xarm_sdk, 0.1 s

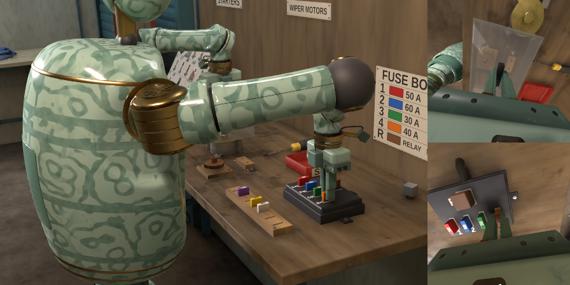R 488 -106 909, 1 0 -100, 0 -100 0, 8. L 407 319 1019, 0 0 -100, 100 0 0, 11. Base. Camera -183 -1094 1444, 35 88 -32, 92 -38 -5
right.set_servo_cartesian([487.7, -106.0, 908.6, 179.9, -0.7, 0.0])
right.set_gripper_position(59)
left.set_servo_cartesian([407.1, 318.5, 1019.5, -180.0, -0.2, 90.0])
left.set_gripper_position(87)
base.move(0.0, 0.0, 0.0)

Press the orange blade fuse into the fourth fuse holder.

right.set_servo_cartesian([487.2, -106.2, 892.4, 179.9, -0.2, 0.0])
right.set_gripper_position(0)
left.set_servo_cartesian([409.0, 318.6, 1019.1, -179.8, -0.2, 89.9])
left.set_gripper_position(0)
